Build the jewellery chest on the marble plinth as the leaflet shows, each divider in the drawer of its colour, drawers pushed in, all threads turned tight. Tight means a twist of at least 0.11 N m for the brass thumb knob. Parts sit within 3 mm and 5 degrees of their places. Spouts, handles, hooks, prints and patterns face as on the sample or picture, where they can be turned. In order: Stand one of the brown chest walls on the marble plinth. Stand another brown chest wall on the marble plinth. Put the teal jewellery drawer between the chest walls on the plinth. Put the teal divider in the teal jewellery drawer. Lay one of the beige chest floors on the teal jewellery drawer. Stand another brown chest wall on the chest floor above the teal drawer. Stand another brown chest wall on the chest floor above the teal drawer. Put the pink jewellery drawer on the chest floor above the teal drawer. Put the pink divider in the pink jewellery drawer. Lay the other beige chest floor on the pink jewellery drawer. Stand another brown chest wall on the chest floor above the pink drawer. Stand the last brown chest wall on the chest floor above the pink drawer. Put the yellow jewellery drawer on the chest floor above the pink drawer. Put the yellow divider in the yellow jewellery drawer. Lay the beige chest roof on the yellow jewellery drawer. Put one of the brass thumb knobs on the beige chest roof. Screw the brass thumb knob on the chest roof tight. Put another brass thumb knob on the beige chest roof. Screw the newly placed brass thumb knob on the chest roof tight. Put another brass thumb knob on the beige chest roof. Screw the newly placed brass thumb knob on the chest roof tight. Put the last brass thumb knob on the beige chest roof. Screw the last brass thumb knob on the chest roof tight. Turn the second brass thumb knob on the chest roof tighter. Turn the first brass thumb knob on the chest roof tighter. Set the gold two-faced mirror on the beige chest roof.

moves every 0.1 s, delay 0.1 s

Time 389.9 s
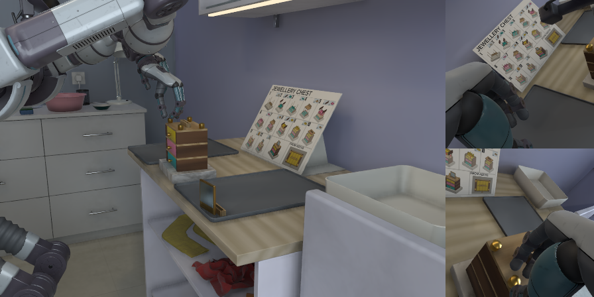C513 R455548585501600495585496448020t519538652i534579654m509579654e462462498 L432530650506600500400506508028t522466653i534417655m509418654e307518700

R506489501500482500500
R508491502501476500500
R510493503501471500500e502498468
R511496502500468500500e503501464
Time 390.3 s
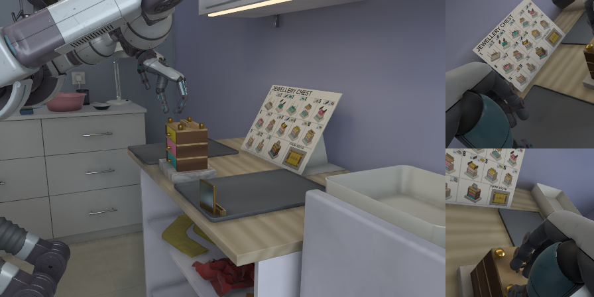C513 R457543586503600495595496470021t521537653i534579655m509579654e463460491 L432530650506600499401506508028t522466653i534417655m509418654e307518700

R512498502500466500500e504506461
R511500503501466500500e505511458
R512501503502466501500e505516456
R512501503501466501500e505519457
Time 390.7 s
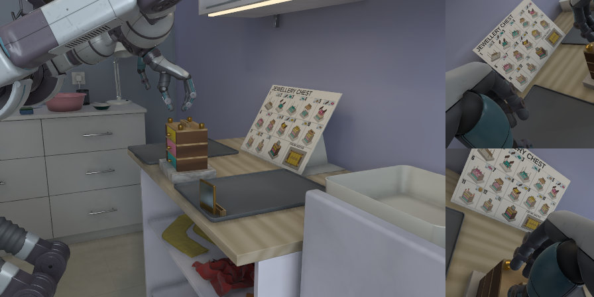C513 R462542587505600496599496516021t521537653i534579655m509579654e464462476 L432530650506600499401506508028t522466653i534417655m509418654e307518700

R512500502501466501500e504521457
R511502502501467500500e503522461
R512505503502467500500e503525464
R511507503502469501500e502523470
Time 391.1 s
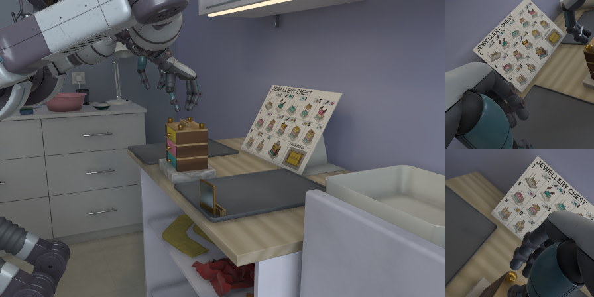C513 R467542588507600498577496564021t521537653i534579655m509579654e466472458 L432530650506600499401506508028t522466653i534417655m509418654e307518700

R510507502502473501500
R507507501501479501500
R505507502501485501500
R504505501501491501500
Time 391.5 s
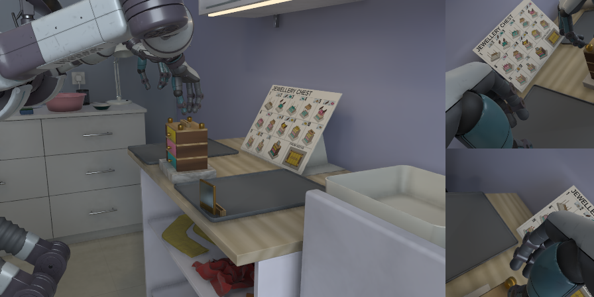C513 R470545589507600501552496585021t521537653i534579655m509579654e466477451 L432530650506600500401506508028t522466653i534417655m509418654e307518700

hold
R500501500500499500500
hold
hold
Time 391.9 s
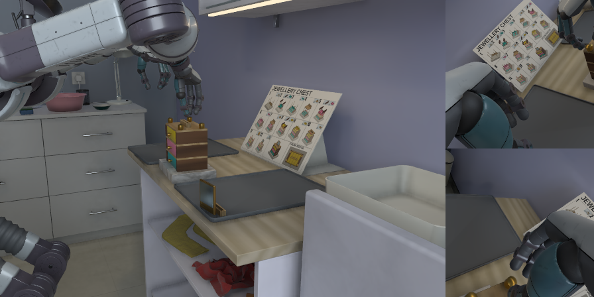C513 R471546590506600502545495589021t521537653i534579655m509579654e467480450 L432530650506600500401506508028t522466653i534417655m509418654e307518700

hold
hold
R500501500
R500503500
R499505500
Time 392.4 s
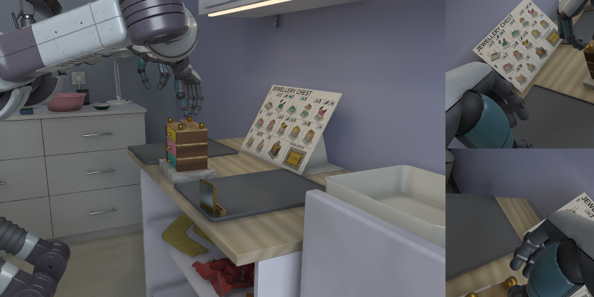C513 R471546590506600502545495589021t521537653i534579655m509579654e467480450 L432530650506600500400506508028t522466653i534417655m509418654e307518700

R500506500
R500506500
R500506500e501502499
R499506500e501502499
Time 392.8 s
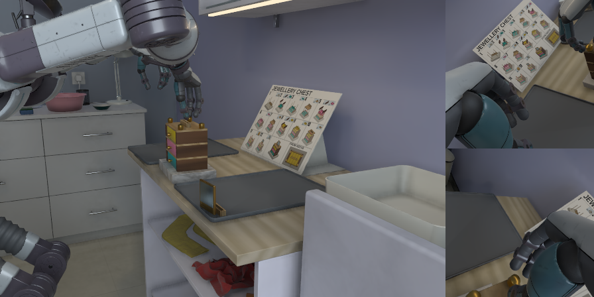C513 R471548590506600502545495589021t521537653i534579655m509579654e467481450 L432530650506600500400506508028t522466653i534417655m509418654e307518700

R500506500e500500501
R500506500
hold
L500500500
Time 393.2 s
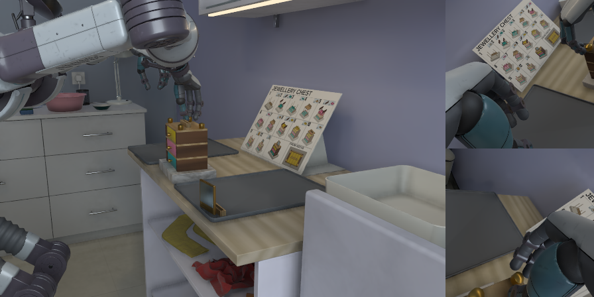C513 R471551590506600502545496589021t521537653i534579655m509579654e467482450 L432530650506600500401506508028t522466653i534417655m509418654e307519700

Rt501499500 L500501500
hold
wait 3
Rt501500500i500497499m500499500
Rt500504500i500494499m500496500
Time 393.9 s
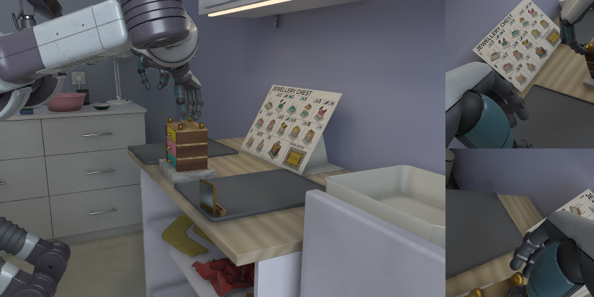C513 R471551590506600502545496589022t521537653i534579655m509579654e467482451 L432530650506600500400506508028t522466653i534417655m509418654e307519700

R500499500500501500500i500494500
Rt500504500m500496500
R500499500500502500500t500504500i499500500m500496500
R500500500500504500500t500504500m500496500
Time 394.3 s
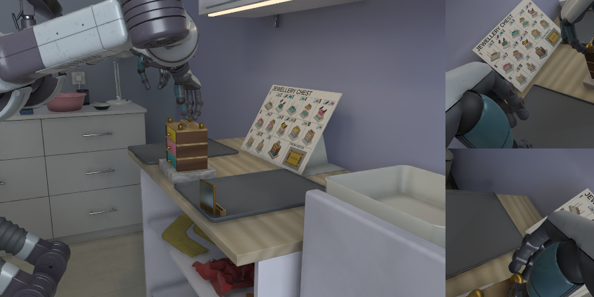C513 R471550590506600502546496589013t521541653i534574655m509574654e467481451 L432530650506600500400506508028t522466653i534417655m509418654e307519700

R500500500500507500500t500504500m500496500
R500500500500514500500t501505498i500495499m500499499
R499500501500521500500t501511496i499491498m500496498
R499500501500532500500t502515495i498489497m500494497e501485528
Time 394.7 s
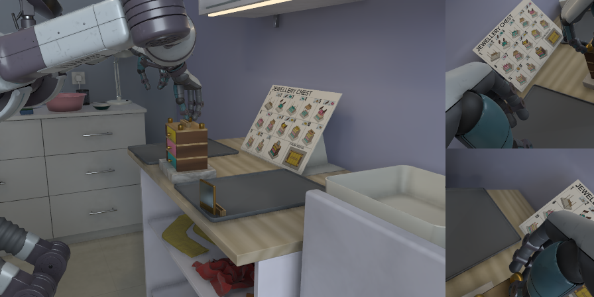C513 R471550590506600501558496581009t521543653i534574655m509571654e468481452 L432530650506600500400506508028t522466653i534417655m509418654e307519700

R499500502499542500500t502517494m500493496
R499500502499550499500t504519493i498490496m499493496e501479557
R499500502499554499500t506520493i498489496m499493496
R500499502499556499500t508519493i498490496m499492496e498487569
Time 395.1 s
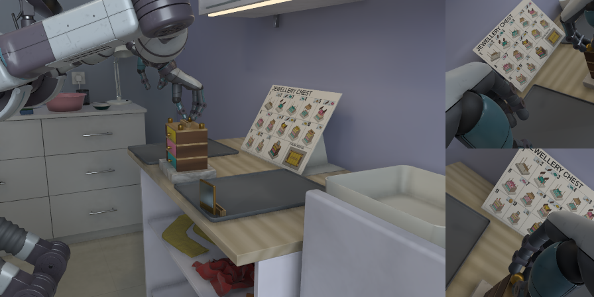C513 R470551590504600499594496534005t517545652i534571654m509571653e468475467 L432530650506600500400506508028t522466653i534417655m509418654e307519700

R501500502498557500500e496492569
R501499502498552499500t510518494
R500499502498542499500e491490548
R501500501498530500500e488483536
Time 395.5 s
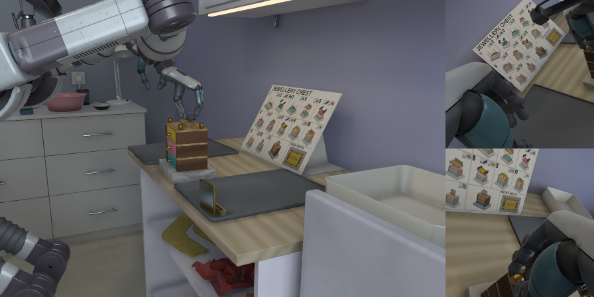C513 R470551591502600497592497462004t516546651i534571654m508570653e468472491 L432530650506600500400506508028t522466653i534417655m509418654e307518700

R501500501498521500500t512518494
R500500500499512500500
hold
hold
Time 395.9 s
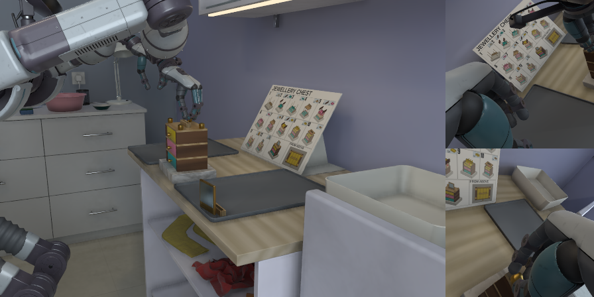C513 R470550591501600496580496439003t518547651i534571654m508570653e465468501 L432530650506600500400506508028t522466653i534417655m509418654e307519700

hold
R500500500t511517494i497489496m500493497
hold
hold
Rt500511496i498492497m500495497
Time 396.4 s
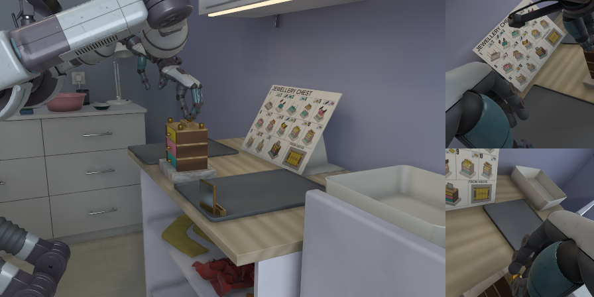C513 R470549591501600495579496439000t523550651i534571654m508570653e464468501 L432530650506600500401506508028t522466653i534417655m509418654e307519700

hold
Rt498509496m500495497
Rt499508497
R501505500500498501500t498501499i499499499m500499499
R501505500500496501500t497490503i500506501m501506501
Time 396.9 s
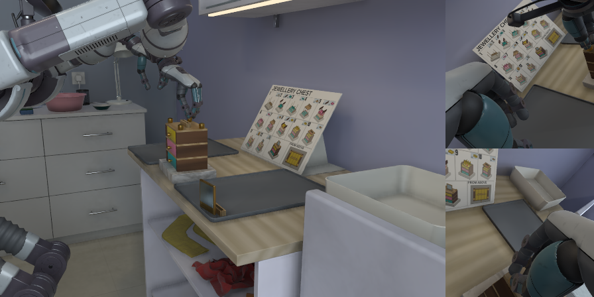C513 R470549591502600495579496439000t525554649i533569653m508569653e464468501 L432530650506600500401506508028t522466653i534417655m509418654e307519700

R500504500500494501500t496484504i500509502m501510502
R500503500500491500500t496482504i501510501m501511502
R500501499500484500500t497486502i501507501m500506501
R500498498500475500500t499496500i500503500m500501500
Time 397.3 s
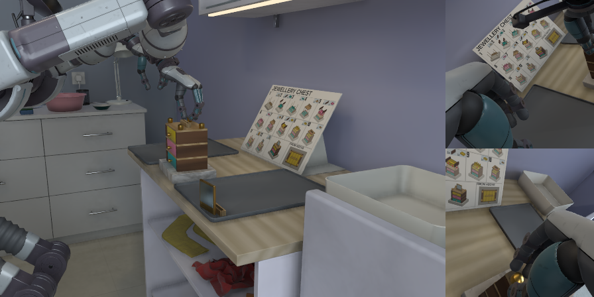C513 R471550591502600495585496448021t521537653i534579654m509579654e465468500 L432530650506600499400506508028t522466653i534417655m509418654e307519700

R499499498500463500500t500501500i500499500e502494464
R500501498500456500500
R500502498500459501500
R500503498501467501500e504507458
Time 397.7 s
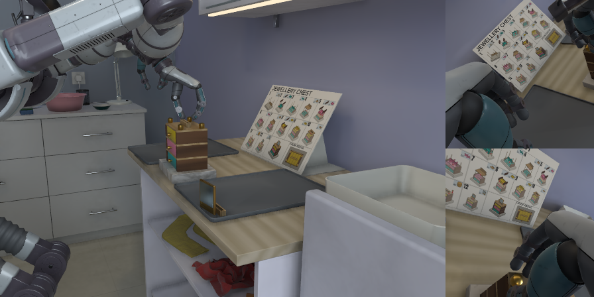C513 R470550591505600495600495497023t521536653i534579654m509579654e466466487 L432530650506600499401506508028t522466653i534417655m509418654e307519700

R500503499501476501500
R500501499501485500500
R500501500501493500500
hold
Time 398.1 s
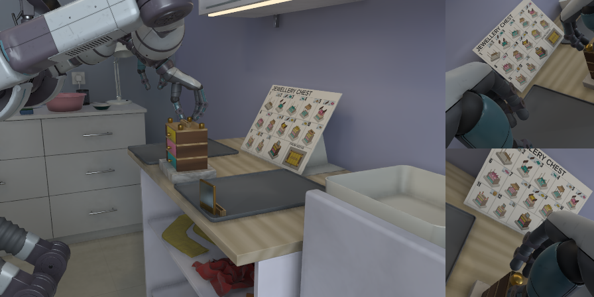C513 R471550590505600497596495527022t521537653i534579654m509579654e467469475 L432530650506600499401506508028t522466653i534417655m509418654e307519700

hold
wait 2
Rt500503500i500497500m500498500
Rt500505500i500496500m500496500
R500500500500501500500t500505500i500495500m500496500
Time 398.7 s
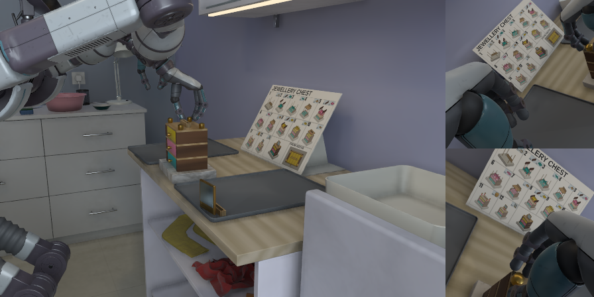C513 R471551590505600498596496527021t521537653i534578654m509579654e467469474 L432530650506600500400506508028t522466653i534417655m509418654e307519700

R500500500500502500500t500505500i500495500m500496500
R500500500500504500500t500505500i500495500m500496500
R500500500500506500500t500500499i499500500m500496500
R500500500500510500500t500504499i499498499m500499500
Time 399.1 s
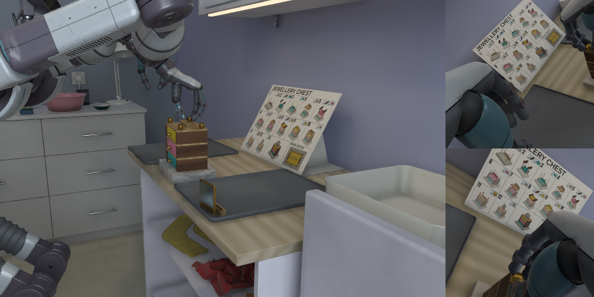C513 R471551590505600498597496525011t521543654i534573655m509574654e467469475 L432530650506600500400506508028t522466653i534417655m509418654e307519700

R500500501500516500500t501513496i499493498m500497498e498494520
R499500501499524500500t502518495i499491497m499495497
R500500502499530500500m499494497
R500500502499532500500t504518494i498491497m499494497e497498537
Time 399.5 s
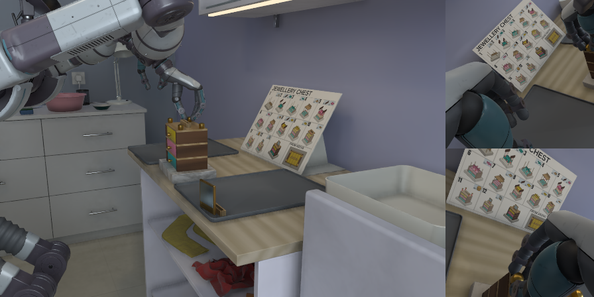C513 R470551590504600497600496503007t520544653i534572655m509572654e466468482 L432530650506600500400506508028t522466653i534417655m509418654e307518700

R501500501499533500500t505515495
R501500501499534500500t506517494m500493497
R501500501499533500500t508519493i497490496m500493497e497504531
R501500501499529500500t509519493e494497527
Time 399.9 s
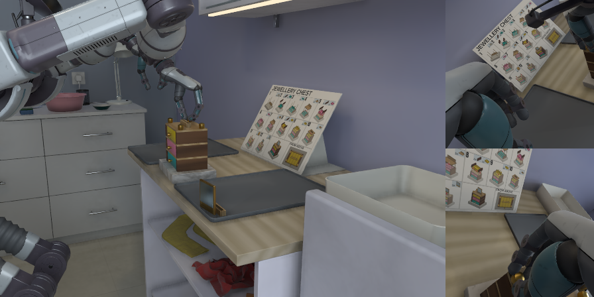C513 R470551591502600496590497458005t517546652i535571654m508572653e466469496 L432530650506600500400506508028t522466653i534417655m509418654e307518700

R500500500499521500500m500491496e491489522
R500499499499513500500t511519494m500490496e491486514
R500499499500506500500
hold
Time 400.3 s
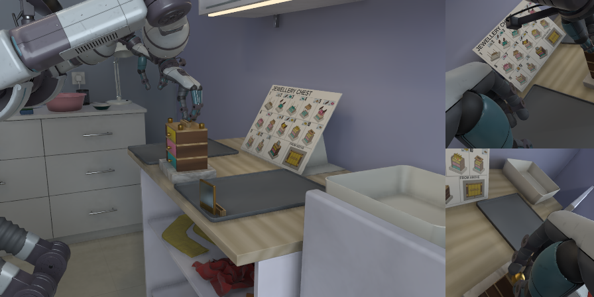C513 R471551591500600495573497432005t516547652i534570654m509573654e463466504 L432530650506600500400506508028t522466653i534417655m509418654e307519700

hold
Rt510515495i498492497m499492496
Rt504506499i499497499m500497499
R500498500t500499500i500501500m500501500
R500497500
R500496500i500501500m500501500
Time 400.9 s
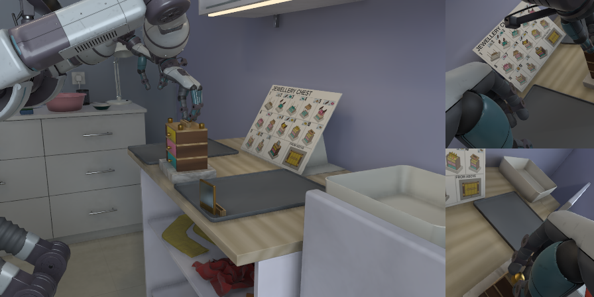C513 R471551591500600495572497430007t515545652i535571654m509574654e462465505 L432530650506600500400506508028t522466653i534417655m509418654e307519700

R500495500t501500500m500501500
R499493500t501498500i500502500m500503500
R499490499500499500500t502494500i499506500m500505500
R500487497500495500500t503494500
